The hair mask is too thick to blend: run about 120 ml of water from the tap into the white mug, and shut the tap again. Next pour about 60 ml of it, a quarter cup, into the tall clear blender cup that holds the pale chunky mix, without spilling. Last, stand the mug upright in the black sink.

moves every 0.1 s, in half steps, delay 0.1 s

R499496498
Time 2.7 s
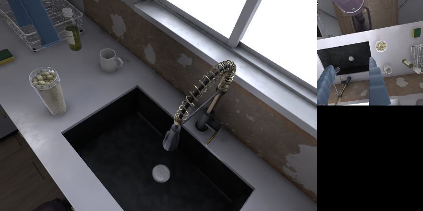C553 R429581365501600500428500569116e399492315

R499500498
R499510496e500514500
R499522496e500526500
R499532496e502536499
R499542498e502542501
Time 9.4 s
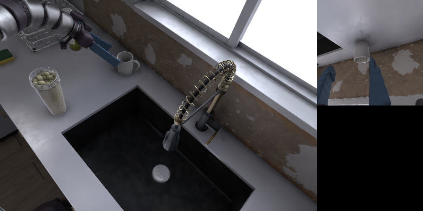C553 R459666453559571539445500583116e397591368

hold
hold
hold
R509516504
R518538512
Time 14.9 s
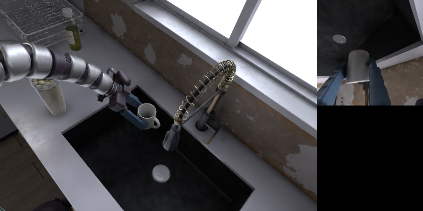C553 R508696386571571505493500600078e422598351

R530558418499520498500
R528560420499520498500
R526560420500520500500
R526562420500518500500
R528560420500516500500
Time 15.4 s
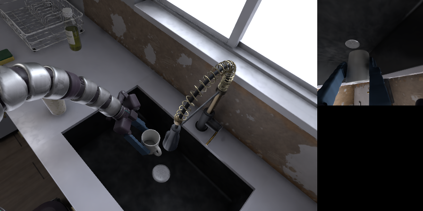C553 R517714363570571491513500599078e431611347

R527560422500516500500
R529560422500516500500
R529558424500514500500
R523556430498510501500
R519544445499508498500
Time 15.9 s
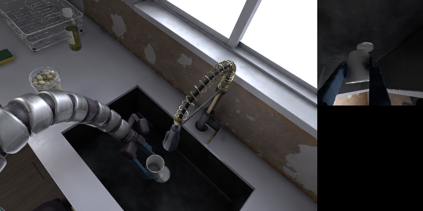C553 R525732343568571481528500596078e444626337

R510538468
R501534489500502500500
R498524499
R497518497500500500538
R497508497
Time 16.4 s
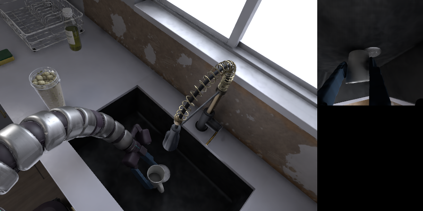C553 R528743337567571478531500595078e451637332

hold
hold
hold
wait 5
R498498501
hold
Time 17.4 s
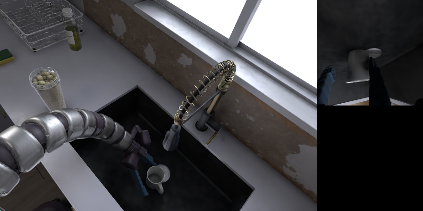C553 R528743337567571478531500595116e451638331

R498498501
hold
hold
R481478507
R463456516
R446436523499498504500
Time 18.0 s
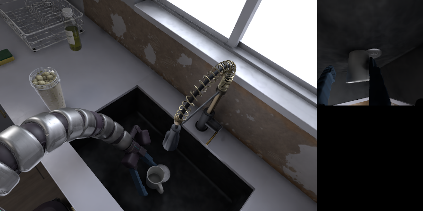C553 R526742338567571479531499595116e449637332

R440422524500494508500
R445416513502492514500
R457416501503490520500
R461418494504490524496
R464422491503490528500
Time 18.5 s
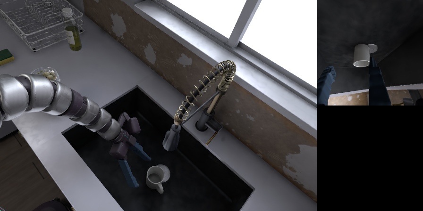C553 R513722341563576486523499597116e434613339

R468426488504488530486
R472426479502486531500e551390426
R475426478501486529500e547404413
R479418477505486528488e546408394
R480414464515488527500e543414366
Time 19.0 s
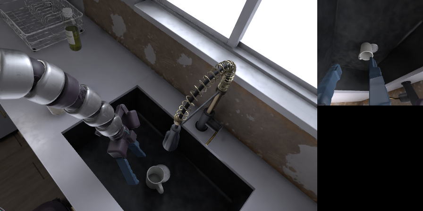C553 R506701336545589496510499599100e441582324

R489404457525492522485e533420344
R499404449529496517500e525436330
R514412444534498510486
R535426445536500503500
R551442451537498498489
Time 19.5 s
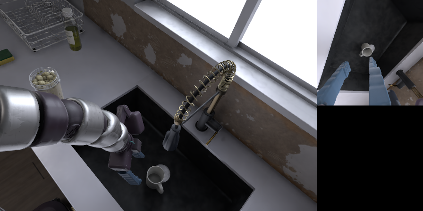C553 R505677323531593520505478597065e447562282

R565464464533494493500
R572484475528492490488e527564408
R574498491524488489500
R577502502519486485500
R575508509518488483489e533560506
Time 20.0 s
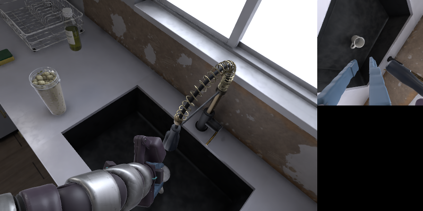C553 R525670314532580551494448585043e454582249

R569510517518490483500e540548525
R565514518519490485490e541552530
R560506523519492485500e538550533
R552502523517494485500e537552538
R544500525517494487500e532554535
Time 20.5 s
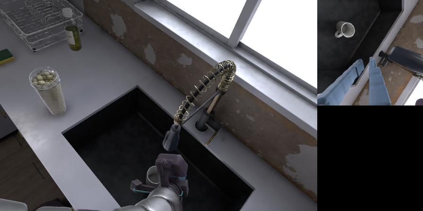C553 R543673319534564569477435572023e465596258

R543498530519494487497e536556528
R548496533519494487500e544558525
R546496540522492488500e550562518
R550496547524492487500e557568514
R555500558526490487500e564584514
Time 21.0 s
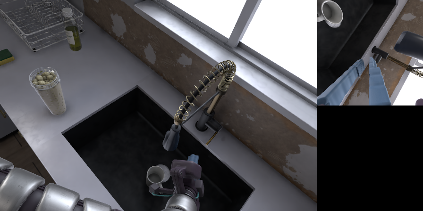C553 R554674327533550580466427559020e475609263

R546502562524490489500e557586512
R531504554517494493500
R517502541512498497500
R504496522
R498496507
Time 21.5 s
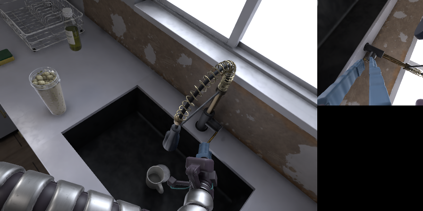C553 R566676342528533590457421543020e488629268

hold
hold
hold
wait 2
R495496505
hold
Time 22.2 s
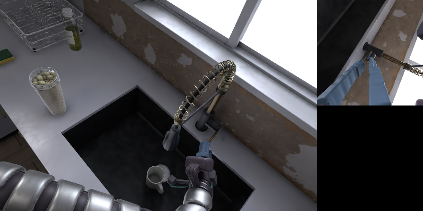C553 R566676342529532590457420542020e488629268

hold
hold
R508506508
R520514520499500498500
R523520531
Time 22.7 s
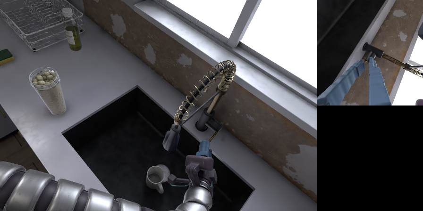C553 R566676343529532590457421542020e488631269

R521516538e519542509
R513512534
R507500525
R502486514
R499474504e502480501
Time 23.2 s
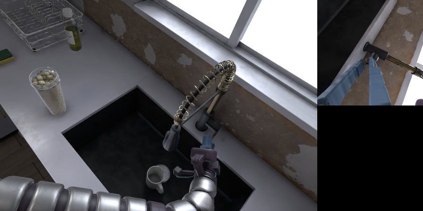C553 R571681353528532590456421542020e492640272

R496466501
R496462501
R496472501
hold
hold
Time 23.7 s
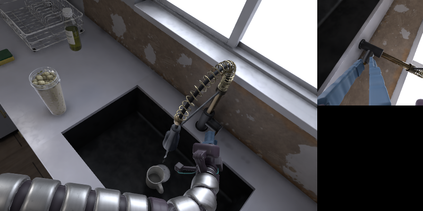C553 R572674352529532590456421542021e492634272

hold
hold
hold
hold
hold
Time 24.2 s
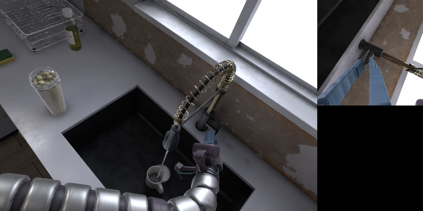C553 R572675352529532590456421542021e492634272

hold
hold
hold
hold
hold
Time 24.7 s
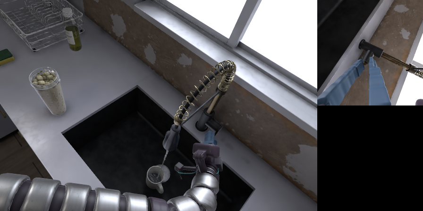C553 R572675352529532590456421542021e492634272

hold
hold
hold
hold
hold
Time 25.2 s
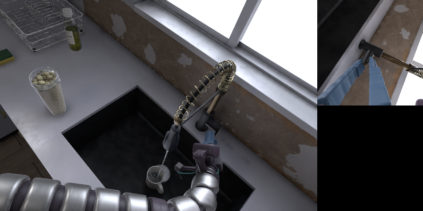C553 R572675352529532590456421543021e492634272

hold
hold
hold
hold
hold
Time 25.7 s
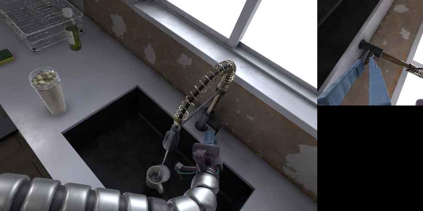C553 R572675352529532590456421543021e492634272

hold
hold
hold
hold
hold
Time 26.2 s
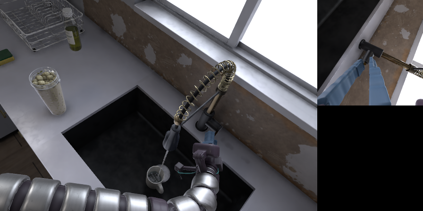C553 R572675352529532590456421543021e492634272

hold
hold
hold
hold
hold
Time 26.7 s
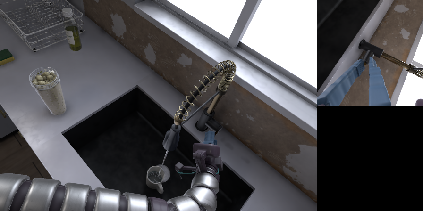C553 R572675352529532590456421543021e492634272

R496498501
R496514501
R496532499
R498540499
R499534498e506542490
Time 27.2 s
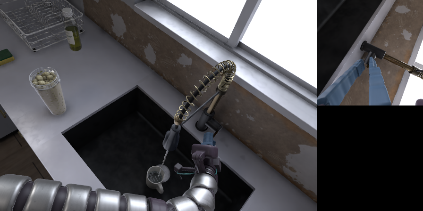C553 R571679353529532590456421542020e492638272

R499522498e506526490
hold
R499502496
hold
hold
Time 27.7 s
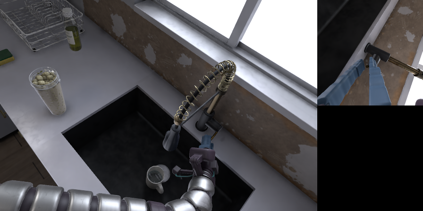C553 R571684353529531590456421542020e493643271

R496496501
R492490502
R487482483
R478474458
R473472445498496501500
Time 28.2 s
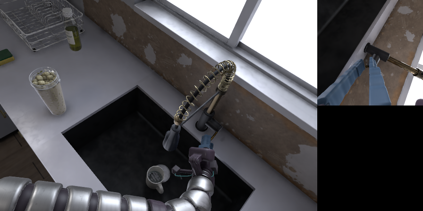C553 R570683352530532590456421542020e492638271

R468480442494490500500
R461486446486480495500
R446498452481472493514
R442506453481468491500
R443508457481464491524e514516467
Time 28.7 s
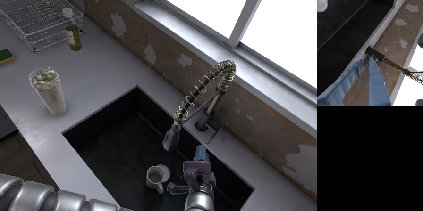C553 R561679338521538590448426543022e490627262

R450512460480464489500
R448514462482466488513
R449514466484466486500e511520478
R452514467486466485513
R454514467486466485500
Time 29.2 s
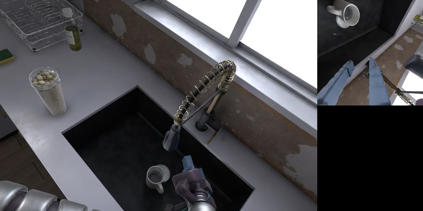C553 R548684328500552585428440536058e492627257

R455518471487466483512
R455524473489466482500
R454526475489466482512
R454532475489466482500
R459532478493466481513
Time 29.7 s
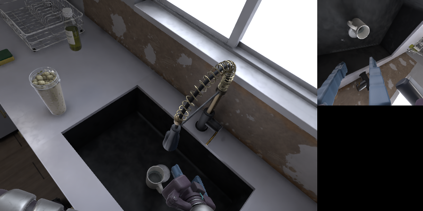C553 R537689320485564576411458518089e492638255

R461532479495466483500
R462534481495466481514
R461534486494466479500
R464544483494468479504
R468548488494468479500
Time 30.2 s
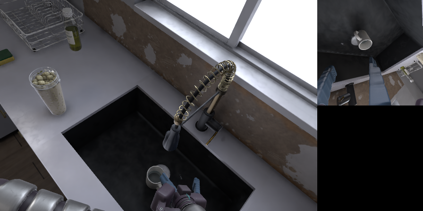C553 R528700314476571566403476491115e490636260

R467550492494468479500
R468552496497468480500
R467554499499470480500
R472546503500476484500
R479532506499484490500
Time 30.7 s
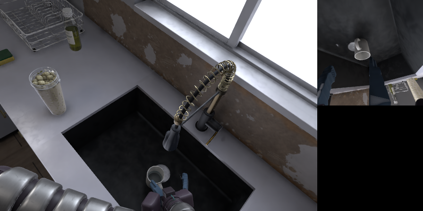C553 R520715313473577558407495463116e485643267

R489516505499492496500
R497502503499498498500
R498496499
hold
hold
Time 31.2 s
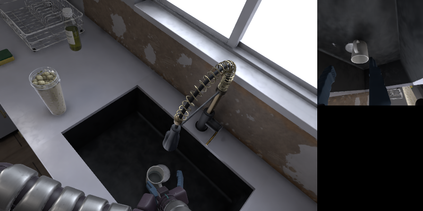C553 R518720314473578556410500456116e483647269

R496496501
hold
R498500501e502494506
R497518505e505498511
R493540514e505504519
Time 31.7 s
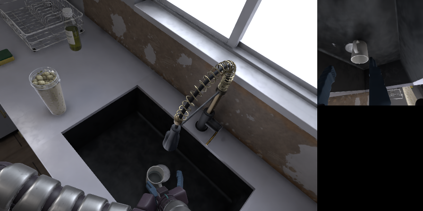C553 R518720314473579556410500456116e483646270

R492562523e511504526
R488572526e515498525
R486566526e517496518
R486556526e512496515
R490546523e513500509
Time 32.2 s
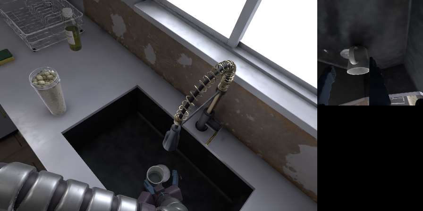C553 R516737320471578556410499456116e487647274

R497532519e510504506
R501514510e505498503
R499500504
hold
R498498499499500498460
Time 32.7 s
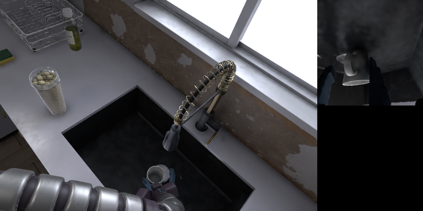C553 R514745324472578556410499456116e489648276

R498498499500500500460
R498498501500500500460
R498498501500500500460
R496496499500500500460
R498496501499500498490
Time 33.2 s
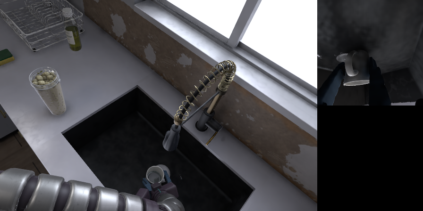C553 R514745324472579555410499456081e489648275

R498494501499500498490
R498478501500500500490
R498458499
R498452499
R500456500
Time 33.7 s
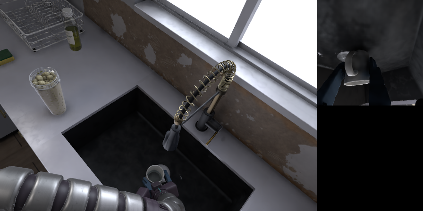C553 R514741324473579555410499457081e489644276

R502472499
hold
hold
R498494501501500498500
hold
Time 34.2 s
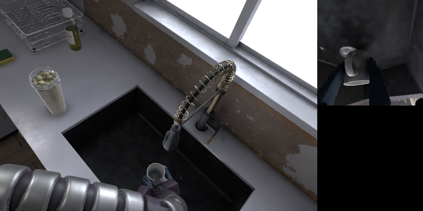C553 R514736324472579555410499456081e489640276

hold
R499494498
hold
R499494498
R501494496
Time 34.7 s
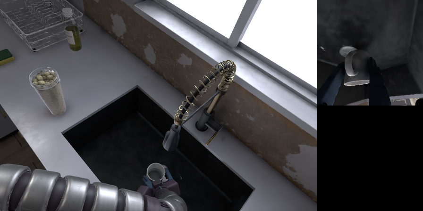C553 R515736324473579555410500456081e489639275

hold
hold
R496490501
R489472505501502498500
R480450511501504498500
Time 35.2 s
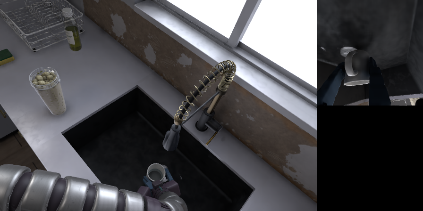C553 R515736324473579555410500456081e489639275

R466430519500506500500
R461422525499506502500e475416509
R456414528501508502500e465420509
R452408531501510502500e451418503
R449406534501510502500e453418494
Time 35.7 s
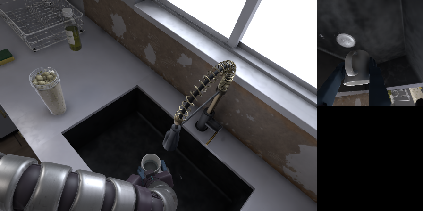C553 R506719329479579558407501464081e482615275

R451410532501510504500
R452410531501512504500
R451408532502512501500
R450404530502514501500
R450402530501514504500
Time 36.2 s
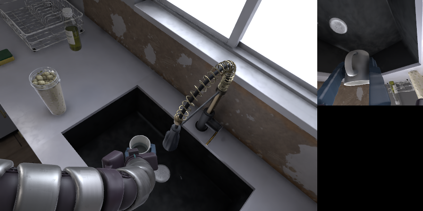C553 R493696339487579560403501477081e468591270

R451404532501514504500
R449404532503512503500
R450404530502512501500
R446406531500512500500
R447406533498510494500
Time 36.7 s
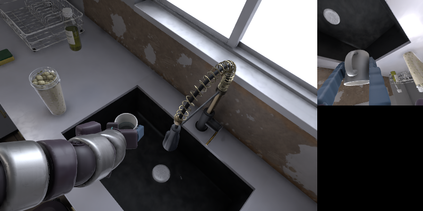C553 R479671348496579561400501491081e452568269

R447406533495508483500
R446412529489504476500
R444418530486500471500
R442424530485498469500
R441432528485498467500
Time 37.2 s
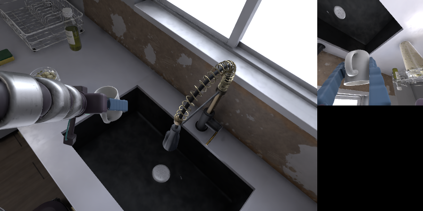C553 R465647357516583554402520498081e421545280

R439440529485498467500e345466570
R434448530485498467500e339486570
R429462529485498467500e338508562
R419474530484498465500e338528554
R413490530485498467500e345548546
